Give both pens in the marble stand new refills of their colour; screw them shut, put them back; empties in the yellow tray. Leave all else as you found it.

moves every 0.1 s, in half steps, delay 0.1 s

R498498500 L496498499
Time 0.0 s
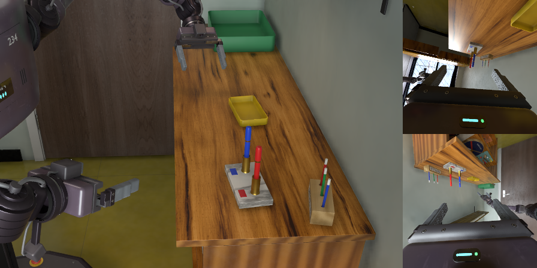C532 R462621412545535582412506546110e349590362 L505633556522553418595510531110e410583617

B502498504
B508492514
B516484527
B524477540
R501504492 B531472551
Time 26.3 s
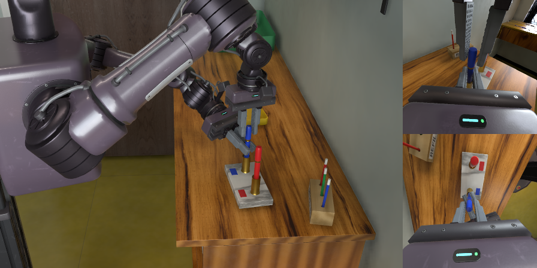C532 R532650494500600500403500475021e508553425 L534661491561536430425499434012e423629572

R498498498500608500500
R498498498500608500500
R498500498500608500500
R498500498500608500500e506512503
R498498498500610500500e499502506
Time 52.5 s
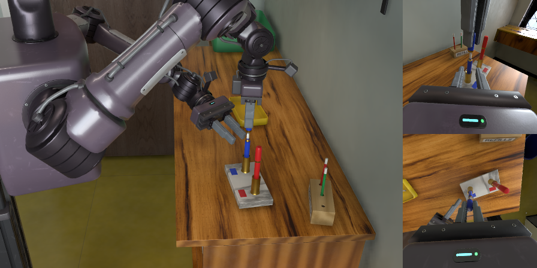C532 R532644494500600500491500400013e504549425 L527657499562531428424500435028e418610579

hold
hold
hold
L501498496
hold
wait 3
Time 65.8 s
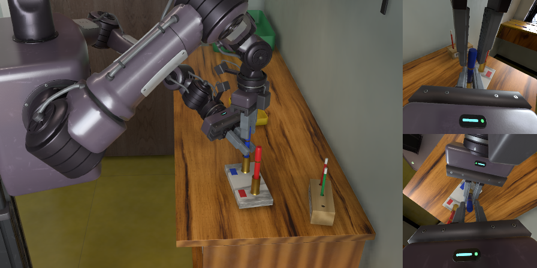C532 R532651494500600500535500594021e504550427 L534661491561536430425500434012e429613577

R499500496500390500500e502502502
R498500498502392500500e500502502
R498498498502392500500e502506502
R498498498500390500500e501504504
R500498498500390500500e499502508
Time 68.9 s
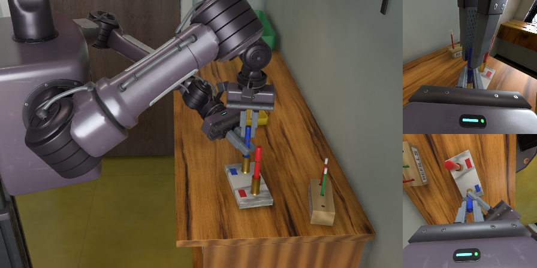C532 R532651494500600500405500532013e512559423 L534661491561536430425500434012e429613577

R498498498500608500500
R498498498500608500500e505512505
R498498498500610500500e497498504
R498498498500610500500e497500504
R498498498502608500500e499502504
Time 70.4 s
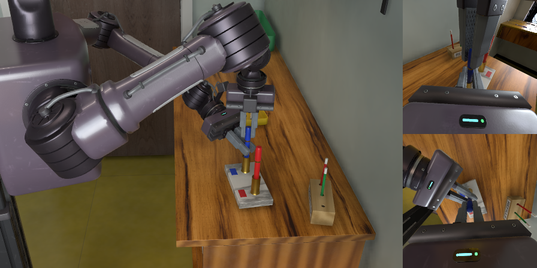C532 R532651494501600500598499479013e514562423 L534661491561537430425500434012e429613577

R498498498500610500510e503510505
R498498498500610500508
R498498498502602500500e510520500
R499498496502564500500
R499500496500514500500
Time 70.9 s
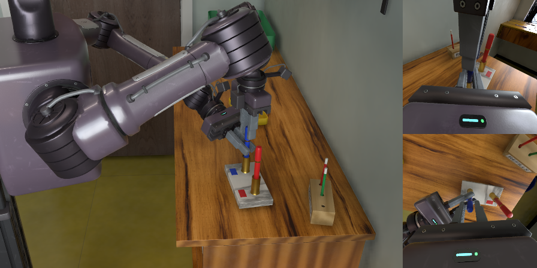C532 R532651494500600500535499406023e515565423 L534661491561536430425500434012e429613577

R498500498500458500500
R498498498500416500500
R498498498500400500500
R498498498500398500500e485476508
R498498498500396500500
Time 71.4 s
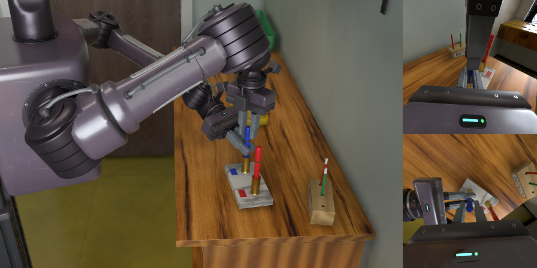C532 R532651494500600500582499443021e514562423 L534661491561536430425500434012e429613577

R498498498500396500500e482476509
R498500498500396500500
R499500496500396500500e480476511
R498498498500396500500
R498496498500396500500
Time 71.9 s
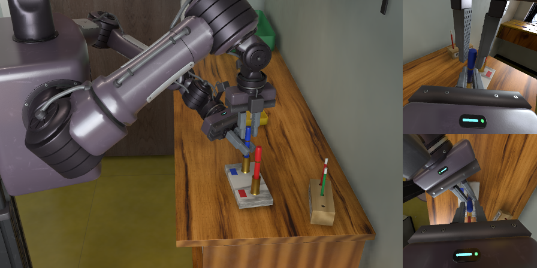C532 R532651494500600500593500538021e509555425 L534661491561536430425500434012e429613577

R498498498500396500500
R498500498502398500500
R498498498502398500500e495496505
R499498496500398500500e499502504
R500498498500396500500e499502506
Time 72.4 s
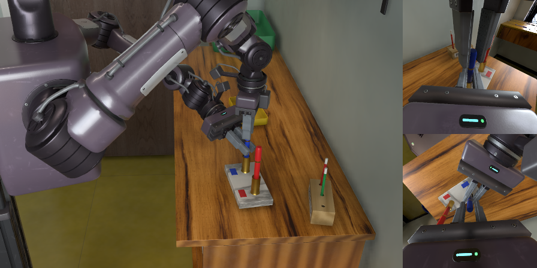C532 R532651494500600500510500600021e504550426 L534661491561536430425500434012e429613577

R498498498500396500500e501504504
R498500498500396500500e502504502
R498500498500396500479e499502504
R498498498500396500500e497500506
R498498498500404500500e502504502
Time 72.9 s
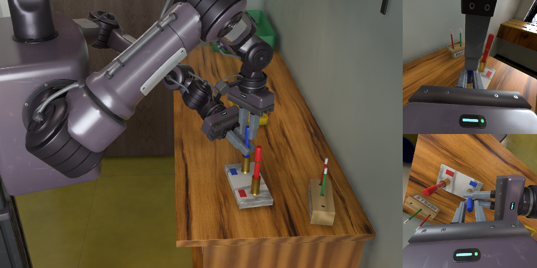C532 R532651494500600500422500563021e504549427 L534661491561536430425500434012e429613577

R499500496500440500500
hold
hold
hold
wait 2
R498500498500544500500
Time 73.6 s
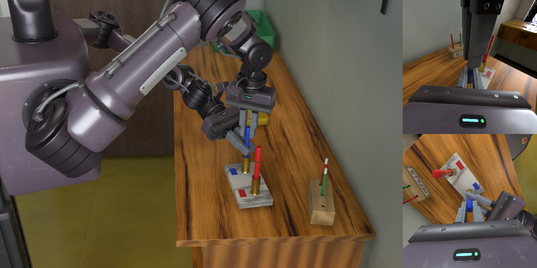C532 R532651494500600500408500540013e504549427 L534661491561537430425500434012e429613577

R498500498500588500500
R500500498502602500500
R500500498502602500500
R498500498500604500500
R498500498500604500500
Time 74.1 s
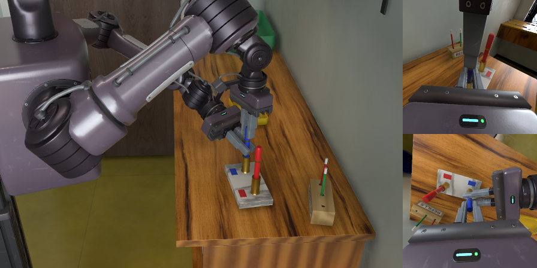C532 R532651494500600500466499594013e510556424 L534661491561537430425500434012e429613577

R498500498500604500500
R498500498500604500500e514526500
R499500496500604500500
R499500496500604500500e503512505
R498500498500602500500e499504506
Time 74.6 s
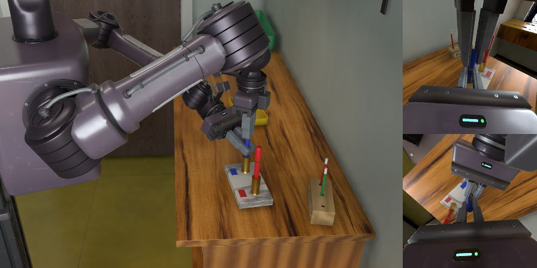C532 R532651494501600500561499579013e514562423 L534661491561536430425500434012e429613577

R498500498500602500500e499502508
R498500498500604502500e499502508
R498500498500604502500e499504506
R498500498500604500500e499502506
R498500498500604500500e499502504
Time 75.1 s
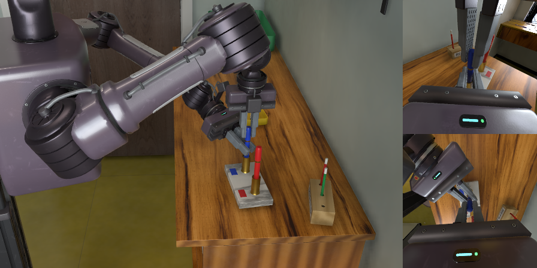C532 R532651494500600500600500503013e514562423 L534661491561537430425500434012e429613577

R501500496500606500500e499504504
R501500496500608500500
R499500496500608500500e506512501
R498500498500598500500e502504502
R498500498500562500500
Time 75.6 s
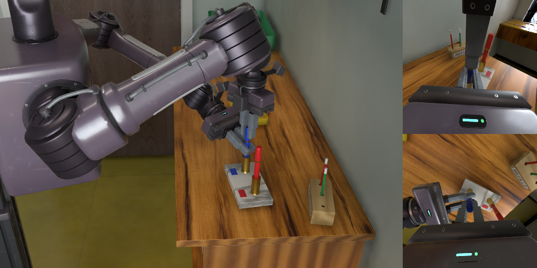C532 R532651494500600499558500419014e514563423 L534661491561536429424500435011e429613577

hold
R498500498502506500500
hold
hold
R498500498500502500513 L500500498500498500517
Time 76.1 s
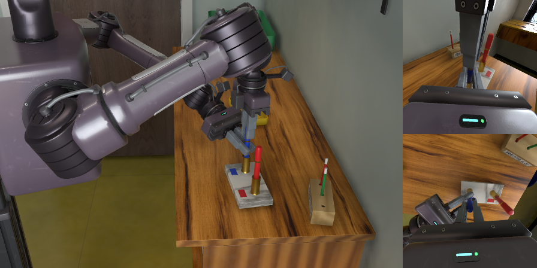C532 R532651494500600500535500406013e515564423 L534661491561537430424501435011e429613577

hold
hold
hold
hold
hold
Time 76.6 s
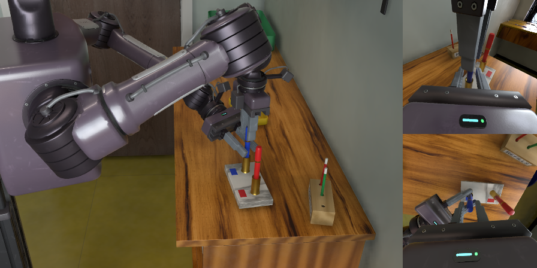C532 R532651494500600500534500406026e515564423 L534662491561537430425500434028e429613577

hold
hold
L498498498
hold
R498492498500500498503 L495498503
R498480498 L488498510
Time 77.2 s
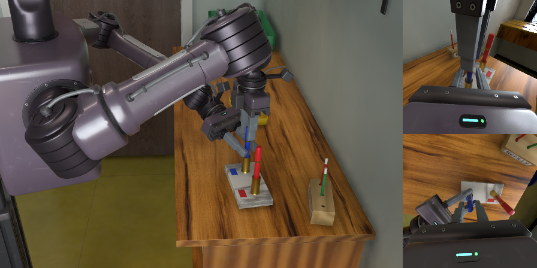C532 R532651494500600500534500406026e515564423 L534661491561536430425500434028e429613577

R499464492 L477498517
R501450480500498500500e484462487 L468498523500496500500
R507450457500496500503e485454467 L464498510500488500500
R512464429500494500500e497468441 L466500484500478500500
R514482415502492500500e506484428 L475500451500466500500
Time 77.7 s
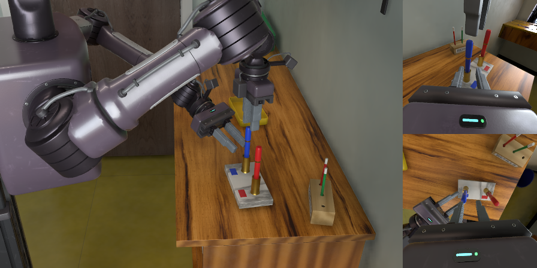C532 R533640485501600500537499407029e512555414 L526661494568536436431500427028e419611579

R515496417502492500500 L486498425500458500500
R512504437500494500500 L492498422500460500500
R505508466 L498500439500468500500
R500506488498498500500 L500500462500478500500
R498504498 L503498480500490500500
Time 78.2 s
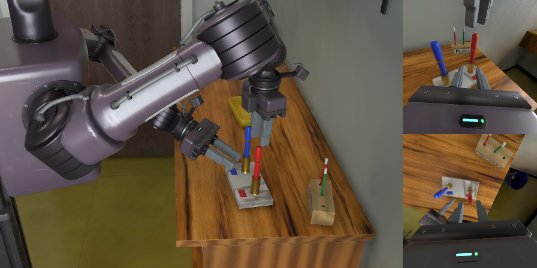C532 R536641471500600501541500409029e513554402 L524661478583537459456500410028e427622574

R496502499 L506498491500496500500
L507498495
hold
hold
L498500498
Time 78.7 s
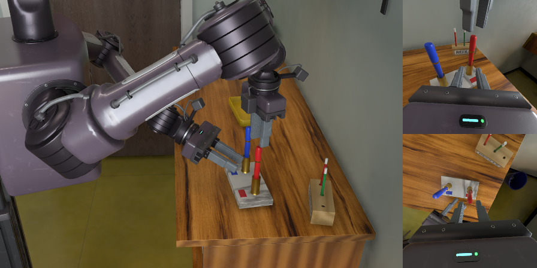C532 R536641472500600500541500409029e514555402 L526661476585537462459500409028e430626571

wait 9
L498500500
hold
hold
hold
hold
hold
hold
R498506498500502500500 L505498495
R498516498502504502493 L514498490
R498530498 L527498484e532502489
R498538498500502500500 L537498482500500498494e539504484
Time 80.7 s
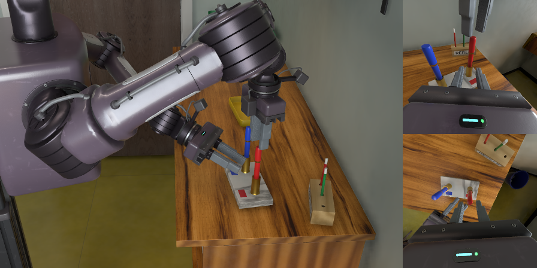C532 R536644472500600500540501408029e514556401 L528661475585537462459500409028e432627571

R498534498 L540498478e540508480
R498524498 L538498480e538506480
R498512500 L529498484
L518498489
L507498495
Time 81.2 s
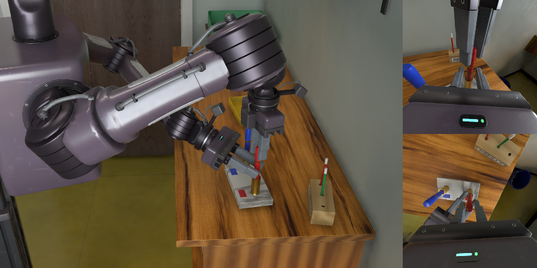C532 R536651471500600500539500408022e516559402 L539661470585536462459500409028e442628566

hold
hold
R498498498500500500478 L498498500500500500473
hold
hold
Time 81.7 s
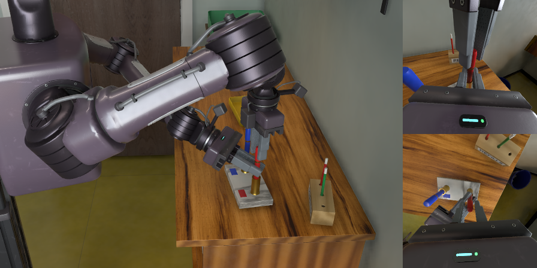C532 R536651471500600500539500408022e516559402 L539661470585536462459500409012e442628566

hold
hold
hold
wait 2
R498498500500454500500e493490507
R498498500500408500500
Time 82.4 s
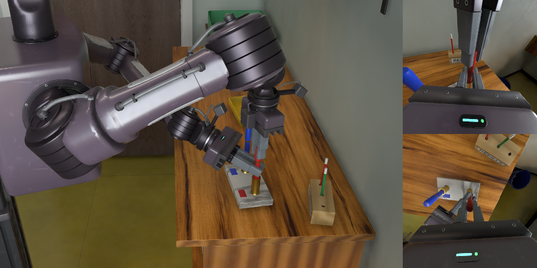C532 R536651471500600500543500410013e516559402 L539661470585536462459500409012e443628566

R498498498500392500500e486476512
R498498498500390500500 L498500498
R498498498500390500500e483476516
R498498500500390500500
R498498500500390500500e492490511
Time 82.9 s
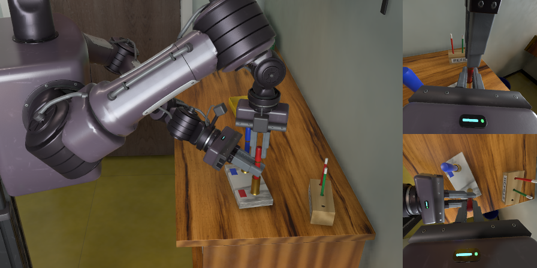C532 R536651471499600500600501490013e512553405 L539661470585536462459500409012e443628565

R498498498500390500500
R498498498500390500500e499500504
R498498498500392500500e506506503
R498498498500390500500
R498498498500390500500e501502504
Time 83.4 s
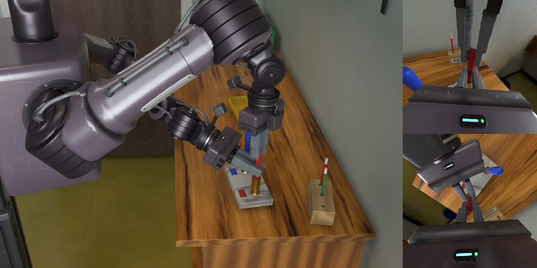C532 R536651471500600500558501581013e511551406 L539661470585536462459500409012e442628565

R498498498500390500500e504506503
R498498498500390500500e501504504
R498498498500390500500e501504504
R498498498500392500500
R498498498500392500500e501502504
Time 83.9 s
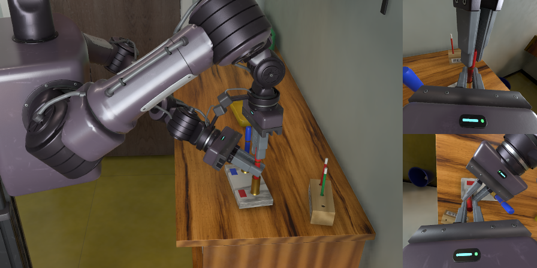C532 R536651471500600500459500591013e511551405 L539661470585536462459500409012e443628565

R498498500500390498500
R498498500500390500500e501502504
R498498500500390500500e506508501
R498498498500390500500e502504500
R498498498500390500500e502504500
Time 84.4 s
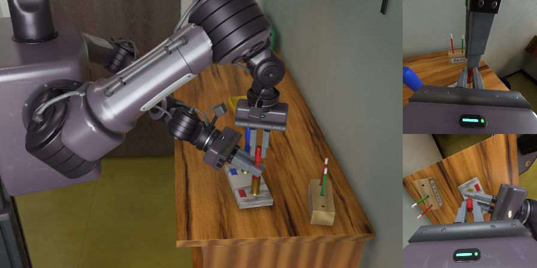C532 R536651471500600500401500510013e511550406 L539661470585536462459500409012e442628565

R498498500500390500500e502502502
R498498500500390500500e501500504
R498498500500390500500
R498498500500390500510
R498498500500390500508
